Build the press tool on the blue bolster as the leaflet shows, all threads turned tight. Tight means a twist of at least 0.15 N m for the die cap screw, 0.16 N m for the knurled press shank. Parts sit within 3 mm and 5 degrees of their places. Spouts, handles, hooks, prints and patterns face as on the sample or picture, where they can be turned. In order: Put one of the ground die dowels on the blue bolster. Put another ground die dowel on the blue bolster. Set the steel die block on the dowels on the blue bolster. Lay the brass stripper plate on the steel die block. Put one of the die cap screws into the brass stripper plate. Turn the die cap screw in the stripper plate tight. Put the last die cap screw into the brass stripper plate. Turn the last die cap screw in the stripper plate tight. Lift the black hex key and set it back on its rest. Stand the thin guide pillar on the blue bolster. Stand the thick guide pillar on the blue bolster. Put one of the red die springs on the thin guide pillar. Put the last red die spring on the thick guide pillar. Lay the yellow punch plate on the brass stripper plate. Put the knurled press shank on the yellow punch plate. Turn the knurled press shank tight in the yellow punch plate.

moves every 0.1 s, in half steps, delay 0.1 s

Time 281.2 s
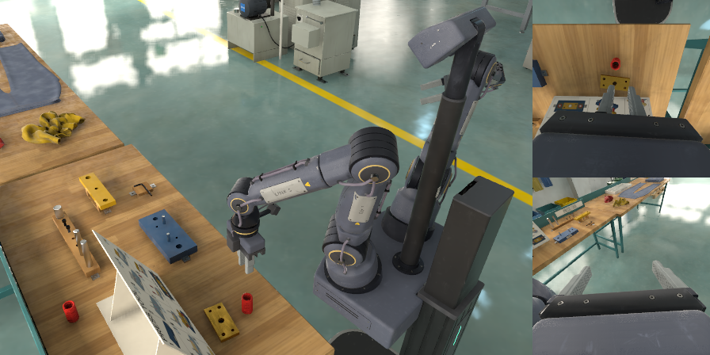C535 R642675626413543525527500596110e647621557 L493721458500600500553500415023e555621441

B471506495
B479505496
L498500500 B487503498
hold
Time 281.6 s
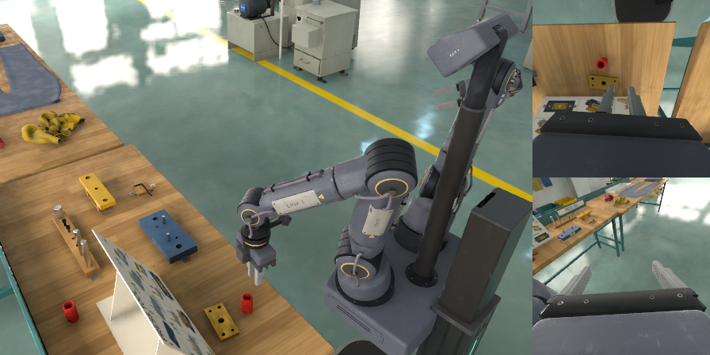C535 R650675616414543526529500596110e655621545 L498721450500600500552500414023e561621431

hold
hold
L492500477502492500540
L486500450506482499540
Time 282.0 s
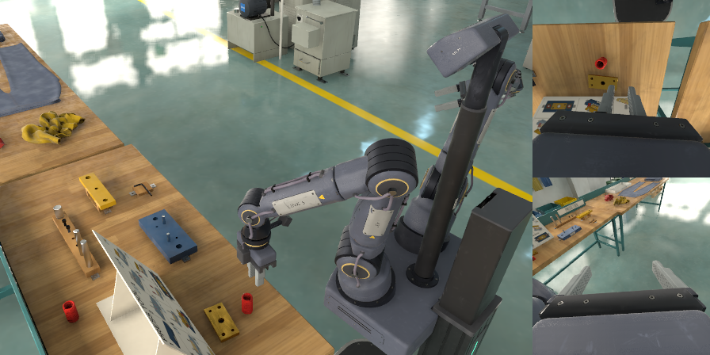C535 R650676616414543526529500596110e656621544 L498721450501600500552500415023e562621430

L477500423508474500540
L470500404510468500540
L468498395510462500540
L466500393510462500540
